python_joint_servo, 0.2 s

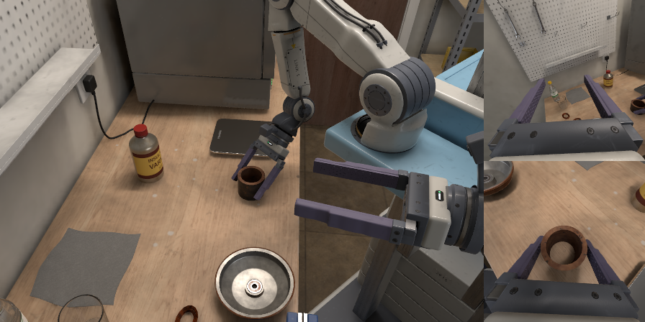R joints 92 64 136 106 47 -28, 444 -427 29, 71 2 -71, 3 -100 1, 80. L joints -9 5 145 124 68 15, 638 -62 446, 50 -86 -7, -86 -49 -17, 80. Torso joints 854. Camera 901 136 775, -46 -58 -67, -78 62 -1
right.servo_j([1.604, 1.115, 2.369, 1.844, 0.826, -0.482])
right.gripper.move(0.080)
left.servo_j([-0.156, 0.086, 2.536, 2.157, 1.188, 0.254])
left.gripper.move(0.080)
torso.move(0.854)

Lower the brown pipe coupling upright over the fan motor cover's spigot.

right.servo_j([1.604, 1.114, 2.371, 1.845, 0.826, -0.484])
right.gripper.move(0.062)
